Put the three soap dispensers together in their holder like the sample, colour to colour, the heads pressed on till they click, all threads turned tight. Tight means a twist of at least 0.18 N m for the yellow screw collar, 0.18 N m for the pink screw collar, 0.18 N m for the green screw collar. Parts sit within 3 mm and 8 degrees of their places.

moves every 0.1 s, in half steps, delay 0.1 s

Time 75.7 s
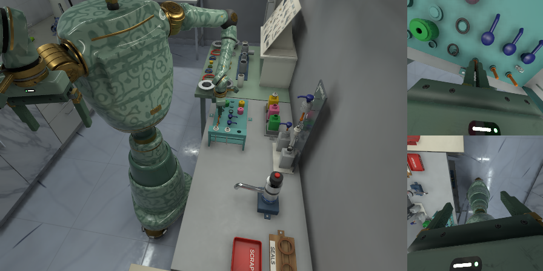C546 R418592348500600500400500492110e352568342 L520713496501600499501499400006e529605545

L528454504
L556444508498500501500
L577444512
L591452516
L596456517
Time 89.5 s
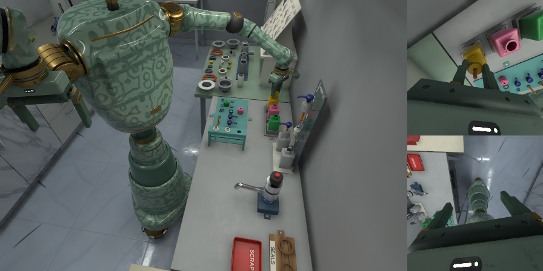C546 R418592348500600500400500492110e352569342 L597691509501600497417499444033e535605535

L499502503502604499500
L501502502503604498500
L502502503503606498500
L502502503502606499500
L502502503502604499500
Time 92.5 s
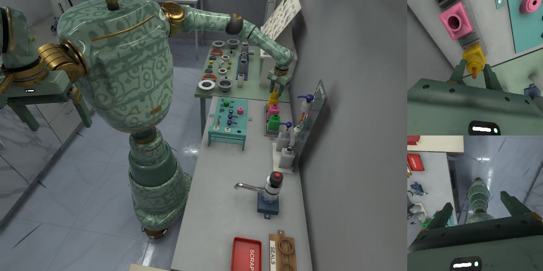C546 R418592348500600500400500492110e352569342 L597692510501600498425502566041e534607535

L498498501500394500500e503490498
L498500501500394500500
L500500500500392500500
L500500500500392500500
L500498500500394500500
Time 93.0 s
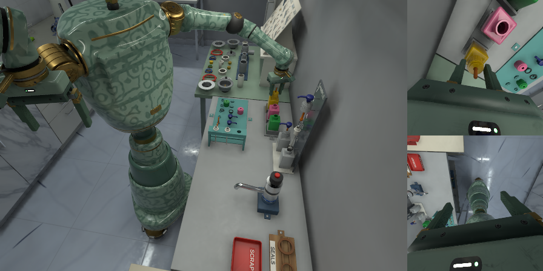C546 R418592348500600500400500492110e352568342 L597692510501600499405500470041e535605534

L498498501498394501500
L498498501497394499500e504490500
L500498500500394500500
L500498500500402500500
L499500498500438500500
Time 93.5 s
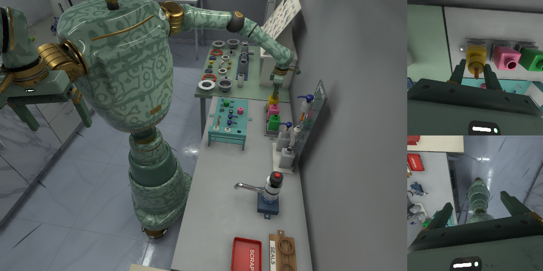C546 R418592348500600500400500492110e352568342 L597691510501600498476499403041e535604534

L498500501500478500500
hold
hold
L500498500500500500483
hold
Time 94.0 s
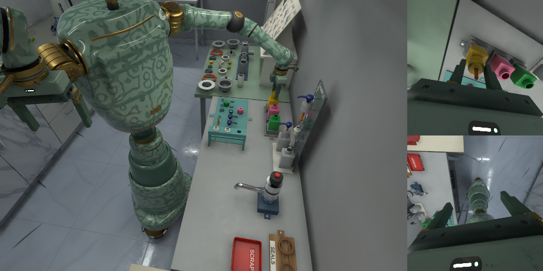C546 R418592348500600500400500492110e352568342 L597692510501600499504499400041e535603534

hold
L500500500
L500500500500508500500
L500500500500542500500
L500500500500578500500
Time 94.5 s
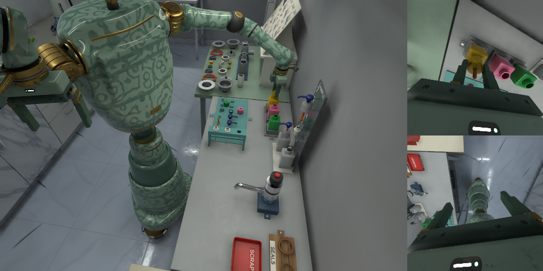C546 R418592348500600500400500492110e352568342 L597692510501600499502499400033e535604534

L498500501500594500500
L498500501500598500500
L498500501500598500500
L498500501501598502500e501500497
L498500501501598502500
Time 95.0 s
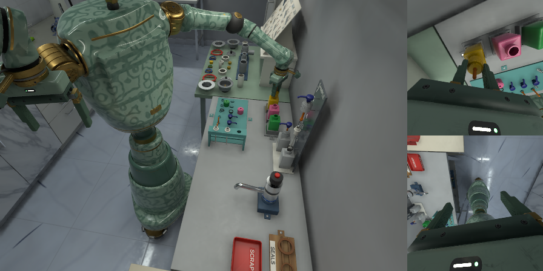C546 R418592348500600500400500492110e352568342 L597692510501600498426500433033e535605535

L500500500500598500500
L498500501500596500500
L498500501502598499500
L498500501503598501500
L498500501501598502500
